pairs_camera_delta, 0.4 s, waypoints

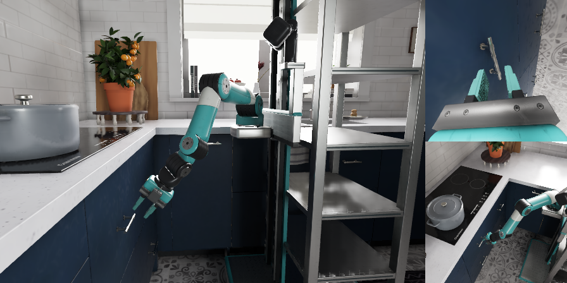R -228 219 807, -64 76 7, 77 63 12, 34. Camera 1066, 0 -99 -16

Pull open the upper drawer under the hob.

position x=-4 y=+5 z=-1 rotation rx=+1.5 ry=-1.8 rz=+2.1
